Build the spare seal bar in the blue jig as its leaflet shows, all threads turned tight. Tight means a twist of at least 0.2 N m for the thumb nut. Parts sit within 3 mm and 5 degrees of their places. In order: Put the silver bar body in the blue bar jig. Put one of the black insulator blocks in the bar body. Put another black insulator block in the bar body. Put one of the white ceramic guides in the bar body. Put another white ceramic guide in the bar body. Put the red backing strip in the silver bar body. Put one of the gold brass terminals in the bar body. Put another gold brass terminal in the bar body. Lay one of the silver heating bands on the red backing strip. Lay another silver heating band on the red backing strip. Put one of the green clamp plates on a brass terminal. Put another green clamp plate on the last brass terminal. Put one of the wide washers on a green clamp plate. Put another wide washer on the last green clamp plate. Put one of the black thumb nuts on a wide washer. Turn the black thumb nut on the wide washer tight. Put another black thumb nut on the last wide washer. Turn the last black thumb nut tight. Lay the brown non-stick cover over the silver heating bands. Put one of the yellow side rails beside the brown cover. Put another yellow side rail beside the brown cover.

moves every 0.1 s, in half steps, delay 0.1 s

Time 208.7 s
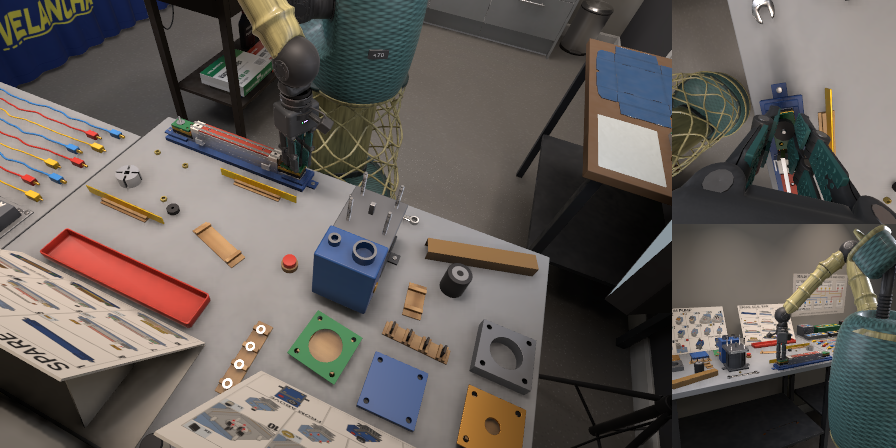C552 R487652417501600499418500443022e423511476

R500500500500614502500e605448513
R500500502500616502500
R500500502500616502500
R500500502500616502500e611468511
R500500500502616502500
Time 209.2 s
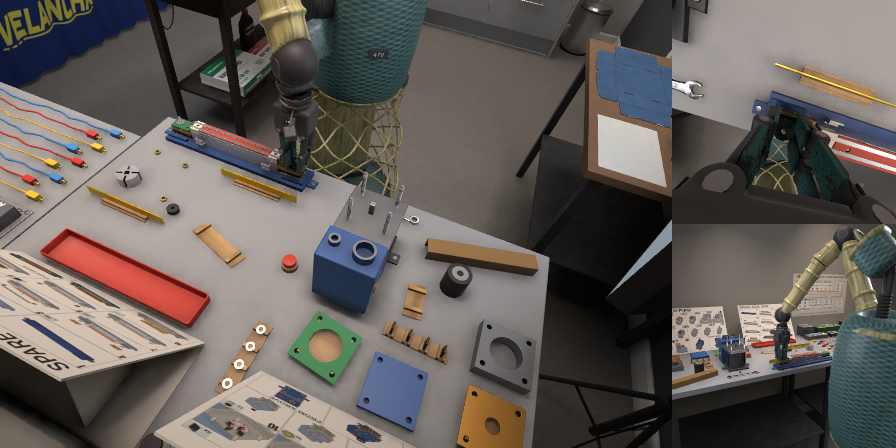C552 R487653417501600500412501547022e450498479

R500500500502614502500
R500500500502614504500e606486509
R500500500502616504500
R500500500500616502500
R500500500500614502500e600500506
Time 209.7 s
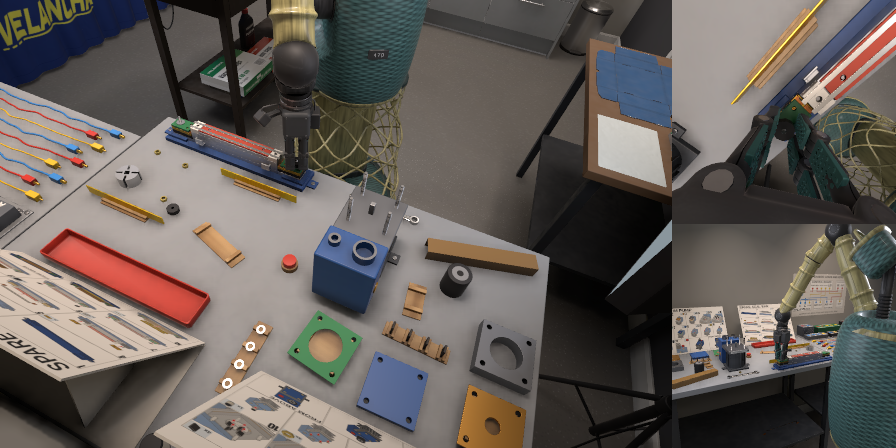C552 R487653417501600500502500600022e477494482

R500500500502614502500
R500500500502616502500
R500500500500616502500e608516507
R500500500500598504500
R500500500502566502500e566514504
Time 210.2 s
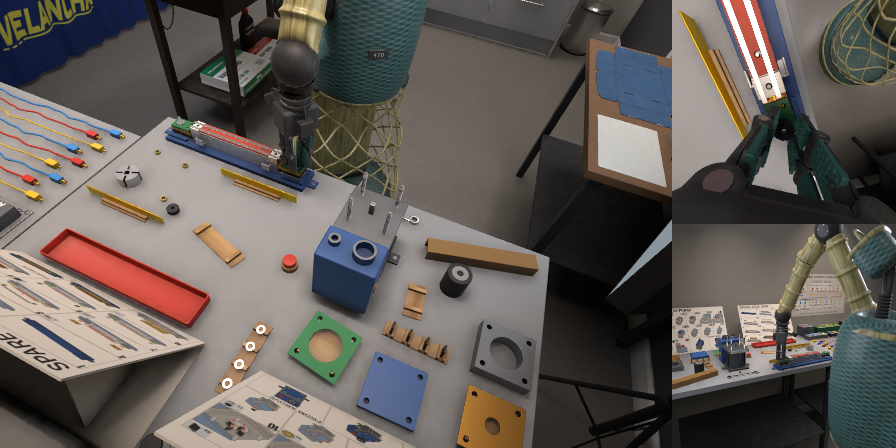C552 R487653418501600499589499545022e503496483

R500500500502536502500
R500500500500514502500
R500500500500504502500
R500500500500500500500
hold
hold
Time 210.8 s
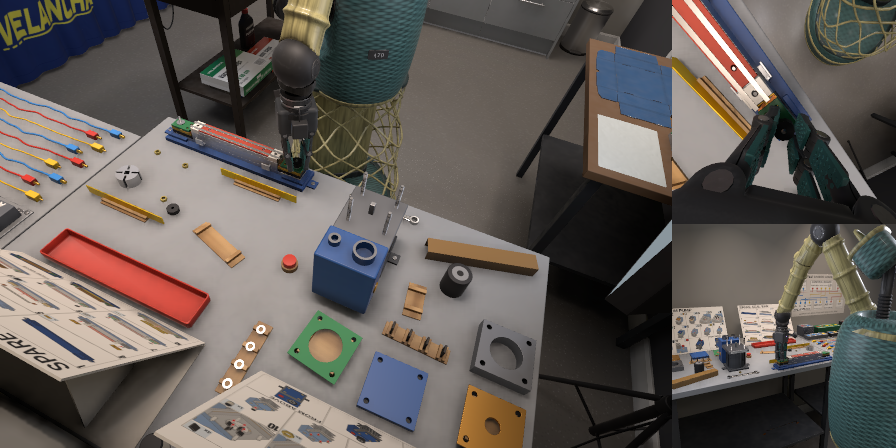C552 R488653417501600500597499523022e512498484

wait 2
R500498500500508500500
R498496500500518502500
R498496500500522502500
R498496500500520502500
R498496500500514502500
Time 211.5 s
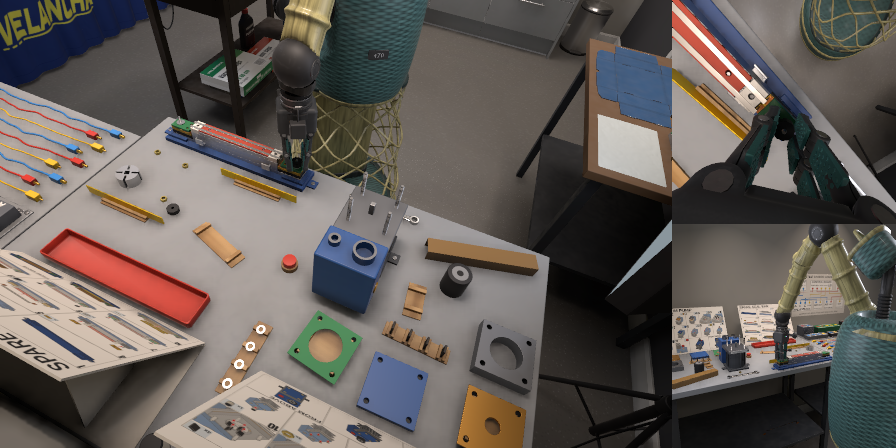C552 R488653417501600500599499514022e514499484

hold
hold
R498496500500502502513
hold
hold
